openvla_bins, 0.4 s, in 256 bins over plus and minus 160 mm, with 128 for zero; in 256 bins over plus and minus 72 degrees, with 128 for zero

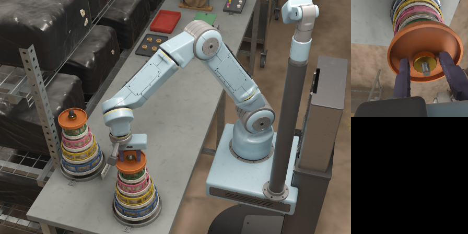R -163 129 1536, 3 74 67, 100 -3 -1, 41. Base. Camera 1382, -3 -74 -68

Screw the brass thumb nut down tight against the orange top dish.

134 136 120 125 64 70 144 128 128 128
